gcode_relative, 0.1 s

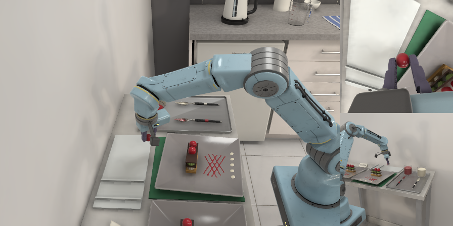R 641 -42 87, 12 -16 -98, -82 -57 0, 23. Camera 507 718 728, 6 -81 -58, -100 -6 -2

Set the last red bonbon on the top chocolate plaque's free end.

G91 G1 X-20.8 Y10.8 Z4.1 A-0.2 B-0.1 C-2.2 S22.0
